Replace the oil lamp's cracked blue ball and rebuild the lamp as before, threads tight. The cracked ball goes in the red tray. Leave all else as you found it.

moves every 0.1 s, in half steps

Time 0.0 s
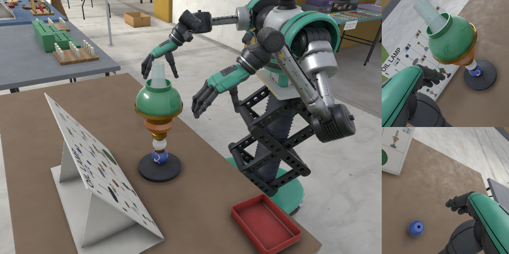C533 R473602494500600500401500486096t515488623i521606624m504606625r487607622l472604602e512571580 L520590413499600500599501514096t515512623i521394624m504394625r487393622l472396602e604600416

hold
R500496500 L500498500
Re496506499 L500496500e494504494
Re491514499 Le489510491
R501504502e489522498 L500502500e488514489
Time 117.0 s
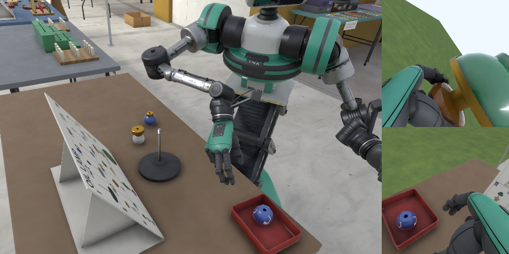C533 R531625394541588478454499411080t515499625i524594626m506594626r490540566l479539559e470588490 L614594349454495411411495546079t513503625i523409626m505407625r492470577l478458551e659624467

R410470607496486489500l500500501e405486625
R410468607496484489500
R409468605498484488500
R412470602498486488500
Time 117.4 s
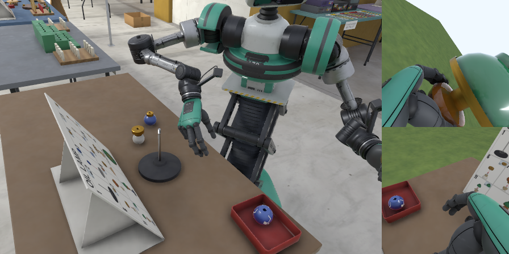C533 R513619415550584480463500407080t515499625i524594626m506594626r490540566l478539559e453585517 L614594349454495411411495546079t513503625i523409626m505407625r492470577l478458551e659624467

R418472595496486489500
R435478575497488491500
R454484552
R477490527
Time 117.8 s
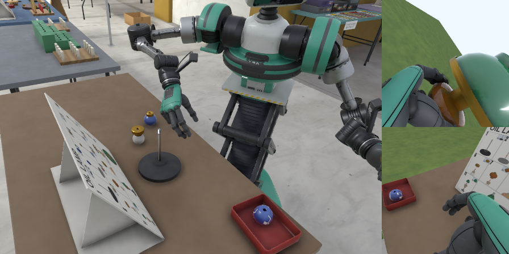C533 R501615429555581481468499405080t515499625i524594626m506594626r490540566l478539559e448579539 L614594349454495411411495546079t513503625i523409626m505407625r492470577l478458551e659624467

R493498511499498498500
R499500503
hold
hold
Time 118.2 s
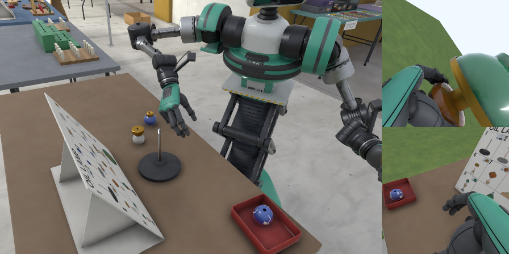C533 R501615429556581481469499405080t515499625i524594626m506594626r490540566l478539559e448578541 L614594349454495411411495546079t513503625i523409626m505407625r492470577l478458551e659624467

hold
B500500494
B500500483
B500500469
B500500457
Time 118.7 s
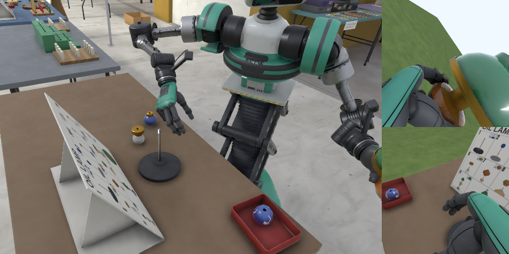C533 R497615433555581479465499406080t515499625i524594626m506594626r490540566l478539559e449578546 L606594347450495413413495550079t513503625i523409626m505407625r492470578l478458551e656624464

B500500446
B500500436
R501498502 B500500428
B500501422
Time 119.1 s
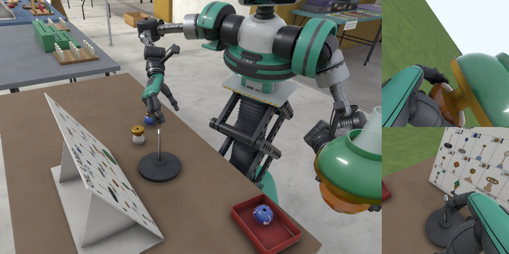C533 R484615445551581471451499413080t515499625i524594626m506594626r490540566l478539559e454578568 L579594345438495422422495562079t513503625i523409626m505407625r492470577l478458551e644624451

B500501419
B500500418
B500500420
B500500424
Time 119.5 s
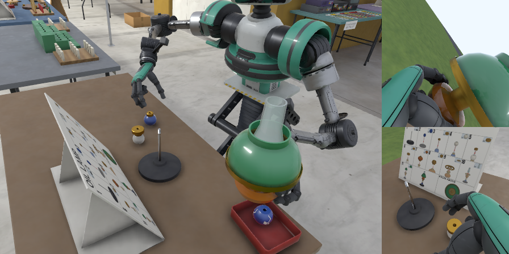C533 R466615472542581459431499428080t515499625i524594626m506594626r490540566l478539559e467578595 L533594350420495440440495580079t513503625i523409626m505407625r492470577l478458551e625624437

B500500429
B500500437
B500500447
B500500459
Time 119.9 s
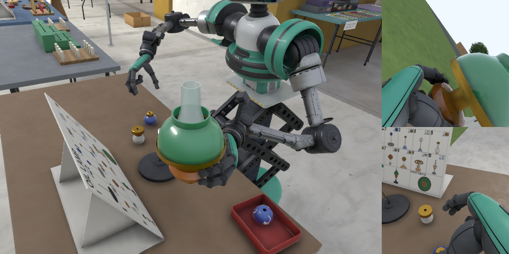C533 R458615493534581452419499442080t515499625i524594626m506594626r490540566l478539559e481578614 L502594361411495455456495589079t513503625i523409626m505407625r492470578l478458551e608624430

B500500471
B500500485
hold
hold
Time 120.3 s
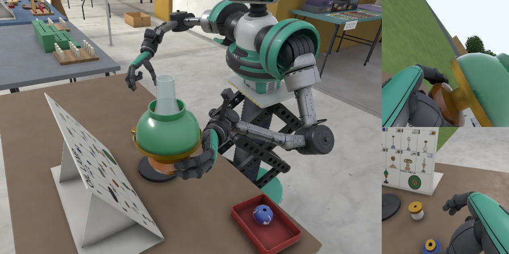C533 R457615499531581450416499446080t515499625i524594626m506594626r490540566l478539559e486578619 L493594366408495460460495592079t513503625i523409626m505407625r492470578l478458551e602624429

R501522502
R501550502
R503580501
R502592499
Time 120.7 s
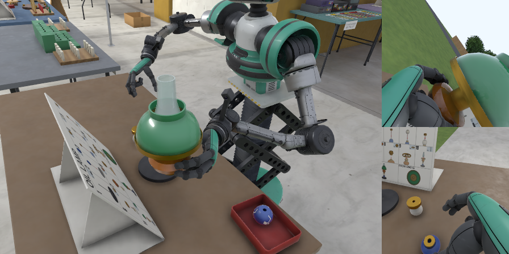C533 R457624499531581450416499446080t515499625i524594626m506594626r490540566l478539559e487581618 L493594366408495460460495592079t513503625i523409626m505407625r492470578l478458551e603624429

R502582499
R501560502
R501530502
hold
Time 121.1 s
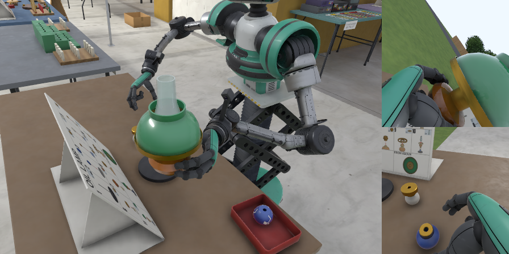C533 R457637499532581450416500446080t515499625i524594626m506594626r490540566l478539559e487586617 L493594365408495460460495592079t513503625i523409626m505407625r492470578l478458551e603624429

hold
R501498502502500499500
R501498502
hold
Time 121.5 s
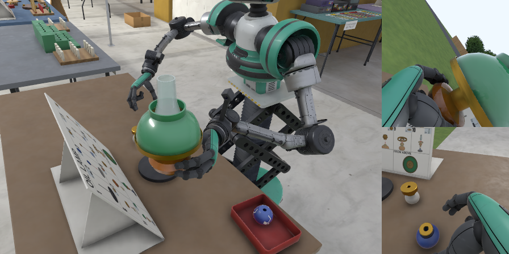C533 R457637499532581451416500446080t515499625i524594626m506594626r490540566l478539559e487586617 L493594365408495460460495592079t513503625i523409626m505407625r492470578l478458551e603624429

R502502499t500502500i500498500m500498500
R509516490t500504500i500495500m500496500 L501496502
R514534480m500495500
R517542475t500504500i500495500m500495500
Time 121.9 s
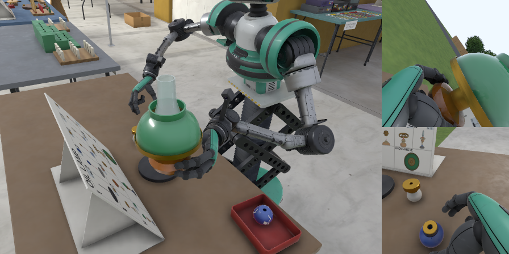C533 R459642496532581451416500446072t515503625i524589625m506590626r490540566l478539559e486588615 L493594366408495460460495592079t513503625i523409626m505407625r492470578l478458551e603624429

R515540476t500504500i500495500m500495500
R516534478t500504500i500495500m500495500e495522480
R513530483t500504500i500495500m500495500e496518482
R509518489t500504500i500495500m500495500e497510491
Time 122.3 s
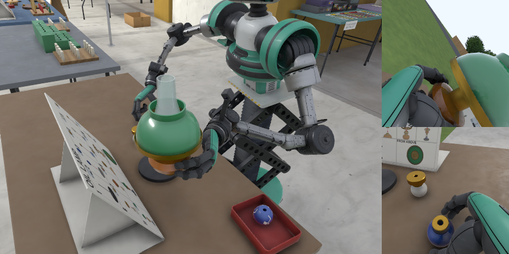C533 R461649492532581451416500446062t515507625i524583625m506584626r490540566l478539559e485593611 L493594365408495460460495592079t513503625i523409626m505407625r492470578l478458551e602624429

Rt500504500i500495500m500495500
Rt500504500i500495500m500495500
R501498502t500504500i500495500m500494500
Rt500504500i500495500m500494500
